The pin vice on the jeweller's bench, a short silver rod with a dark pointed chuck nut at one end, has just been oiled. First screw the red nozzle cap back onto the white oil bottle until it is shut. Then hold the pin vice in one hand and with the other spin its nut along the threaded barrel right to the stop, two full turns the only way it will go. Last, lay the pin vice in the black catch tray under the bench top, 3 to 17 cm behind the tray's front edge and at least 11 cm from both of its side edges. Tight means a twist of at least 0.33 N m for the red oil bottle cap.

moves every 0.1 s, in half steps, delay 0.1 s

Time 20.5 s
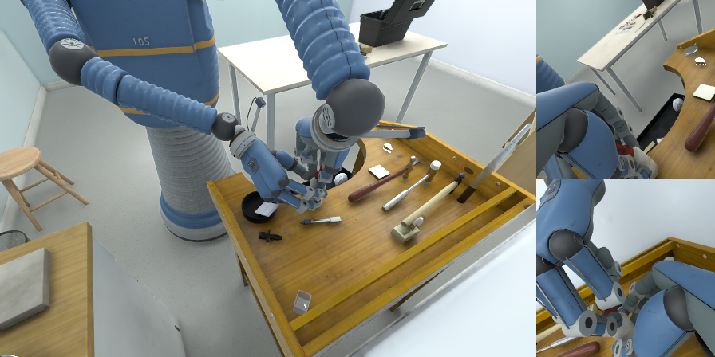C546 R535631365586551502502500400035t526543698i542603700m511604699r481569590e376560419 L537616366500600500508500400013t526447698i542408699m511409699r482435601e499501420

L499496502500560500500t504466488r500499496
L499496502498594499500t502472491i497514495m499514494r500499496e446440502
L499498502498614499500t502473491r500499496
L497498500498626496500t502469489i497516494m499515493r500499496e439404521
L498496499498630496500t501466488i497517494m499516493r500499496
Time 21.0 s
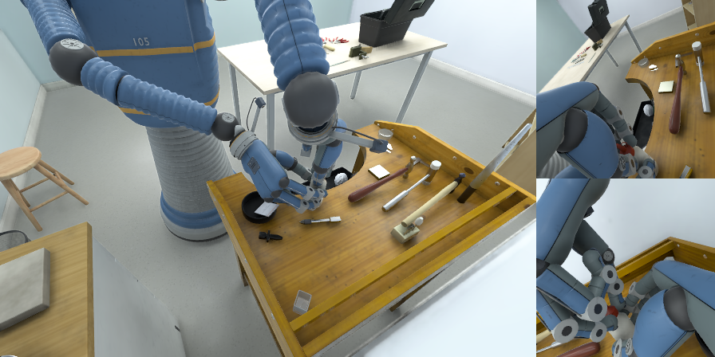C546 R535631365586551502502500400035t527543698i542603700m511604699r481569590e376560419 L537616366498600500453499412012t529447698i542407700m511411699r481433594e491489422

L498496499498630496500m499514493r500498497e454410535
L498496499500630497500m499514494
L497496498500626497500i496517493m499513494e468430539
R495506506 L494496501500620497500
L492498501500588497500t498465487m500512495e474468518
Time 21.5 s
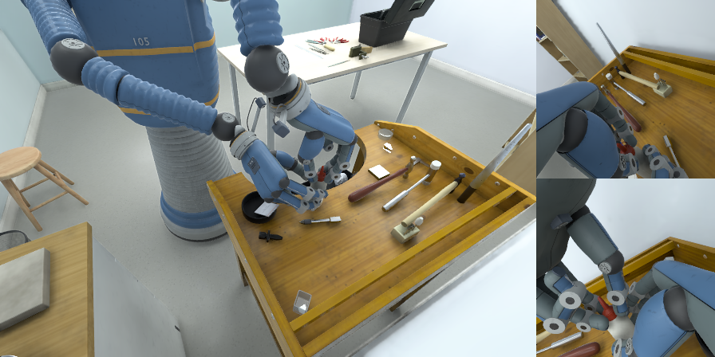C546 R535631365586551502502500400035t527543698i542604700m511604699r481569590e376560419 L538616366499600500401499489011t530448698i542408700m510413698r481431590e481466431

L492498504498556499500
L492496501498532499500
R496504505 L493496500498524499500t496466487i497518493m499511495
L494498501498522499500
L496496499498522499500
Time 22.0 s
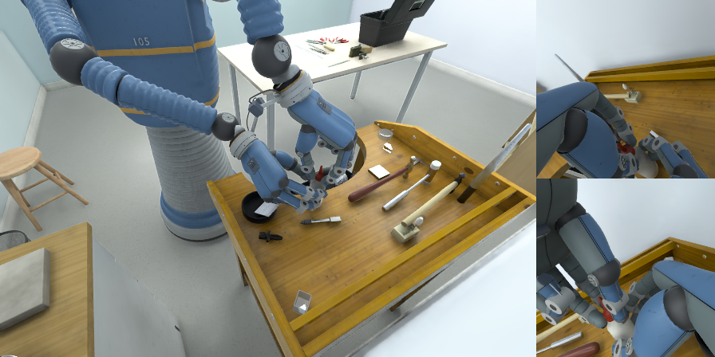C546 R535631365586551501502500400035t527543698i542604700m511604699r481569590e376561419 L537616366500600501404499529011t530447698i542407700m510413698r481431590e475460435

L494496501497522500500e487512490
L496496499497522500500
L496496499497522500500
L496496499497522500500e473520482
L495498504500522500500t496467488e488516486
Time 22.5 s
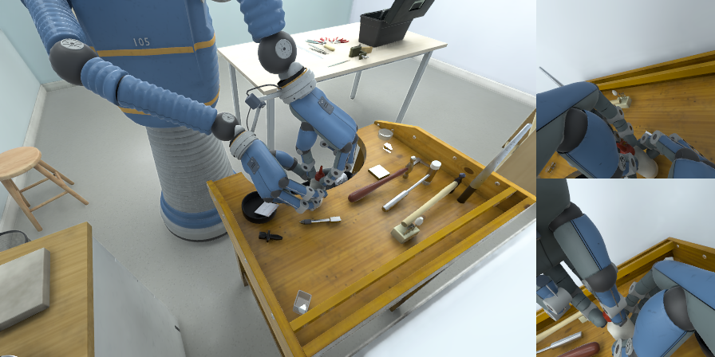C546 R535631365586551501502500400035t527543698i542604700m511604699r481569590e376560419 L537616366500600501411500546010t529447698i543407699m509413698r481431590e466461433

L496498505500524500500e554498505
L498498503497528500500e609484525
L499498502496530502500t495467488i496519493m501511495e640480538
L499496502496532502500
L497496500498530503500
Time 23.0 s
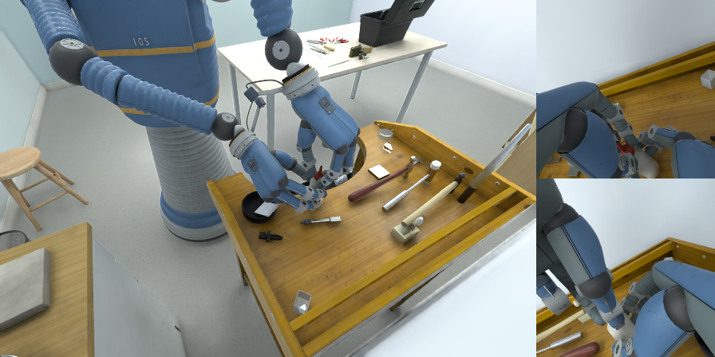C546 R535631365586551501502500400035t526543698i542603700m511604699r481569590e376560419 L537616366501600501423500564011t528447698i543407700m510411699r481431590e483456440

L494498501498530503500
L494498501498530503500t494473490i496515494m500509496r500499499
Rt498534489 L494496501498532503500
L496498502499542504500t494469489i495518494m500510496
L496498502499556504500t495467488i495519493m500511496
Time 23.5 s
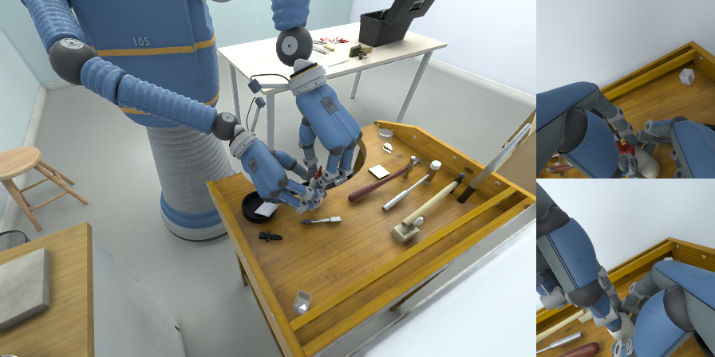C546 R535631365586551501502500400035t526543698i542603700m510604699r481569590e376560419 L537616366502600501440500580011t528446698i543407700m511412698r481430589e504455449

L496496502498570506500r500501501
L498498503498578506500
L496498505498588506500
L496498505498594506500
L496498505498602506500
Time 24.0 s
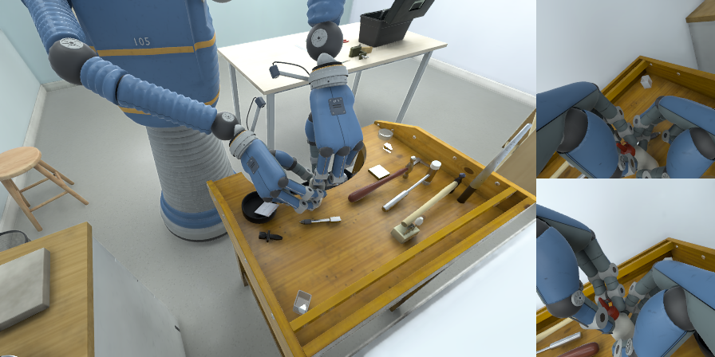C546 R534631365586551501501500400035t526542698i542603700m510604699r481569590e375560419 L537616366502600501495499600011t527447698i543407700m511411699r481431590e533463467

L498500506498606506500
L500498507499610504500
L498498506499612504500
R499506502 L500498507501612506500
Re514518515 L500498507502614504500
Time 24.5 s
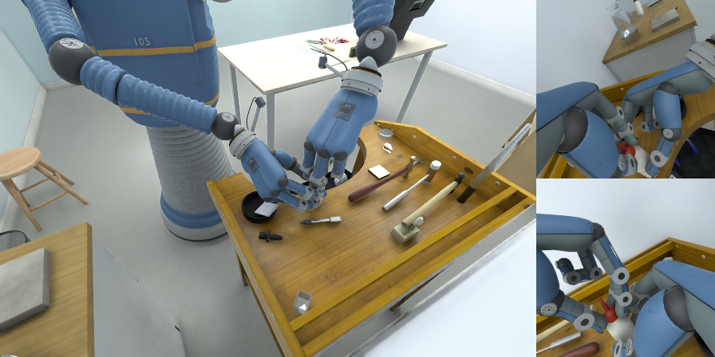C546 R535631365586551501502500400035t526542698i542602699m510603699r481569590e375560419 L537616366502600499570499572011t527447698i543407700m511413698r481431590e544478467

L498498506503616502500
L498500506504618501500e416600349
R494506501 L499500504504620501500t495467487i495520492m500510496e387610337
L498500503504624498500e368624333
R494506498 L496500502505628496500e356636349
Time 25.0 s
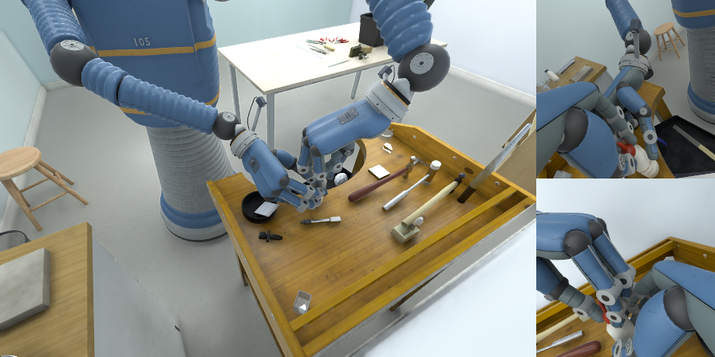C546 R535630366586551502502500400035t526541698i542602699m511603699r481569590e376561419 L538616366498600497600501492008t521444696i542404701m511414698r481431590e529494440

L493500502505618494500t501471489i496525490m499506497e363634369
L492498501505604494500t506474491i496526490m499504498e381620403
L493500502505570494500t511476492i496525491m499509495
R488506496t504536489 L496500502504538495500t515476492i496519493
Li497516494
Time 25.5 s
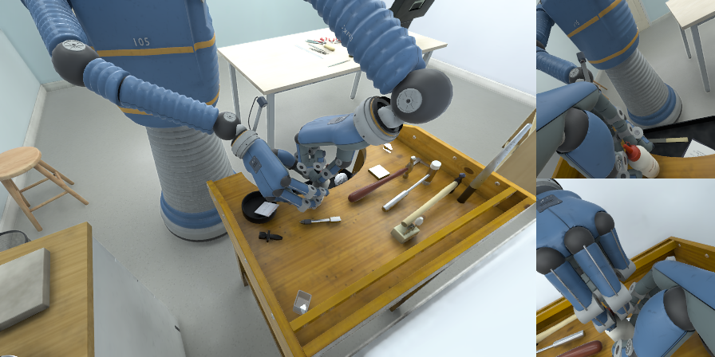C546 R536630366586551502502500400035t527542698i542602700m511602698r481569590e376561420 L537616366498600500574501432000t516435693i542410699m511417697r481431590e508509422

L502498504501504496500i497517494
Lt513476491m498512494
R487504498 Lt513475491m498513494
hold
L502500504t512477493i496516495m500511495
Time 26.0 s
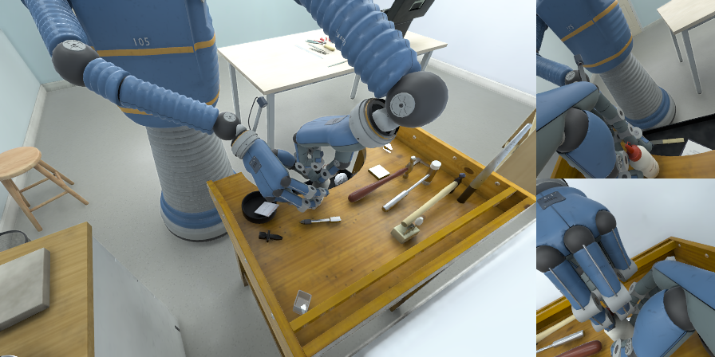C546 R536631366586551502502499400035t528541698i542602700m511601698r481569590e376561420 L537616366499600501572501431000t517435694i543410699m510416697r481431590e507509422

Lt511491498i497506497m500501498r500502505
Lt510509503i500493500m501488501r500504512
Rt500536489 Lt509518504i500490500m500486501r500501511
Lt510520504i500488500m500485502r500501509
Lt510517503i499492500r500501506
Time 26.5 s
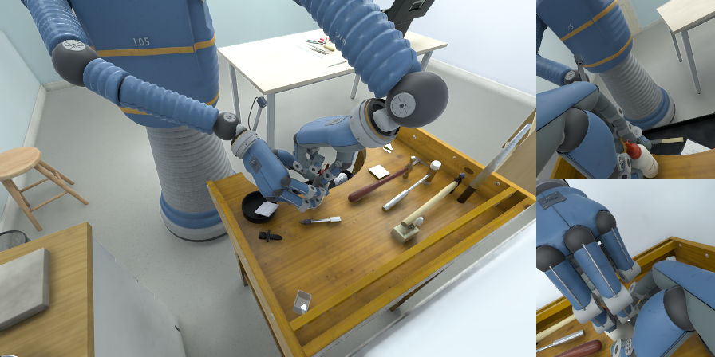C546 R535631366586551502502499400035t528541698i542602700m510602699r481569590e376561419 L538616366500600501572501431024t524451698i542400700m511402699r481434602e507509422

Lt506508501i500497500m500495501
Lt500501500
Lt497497499i500501500
Lt497496499
hold
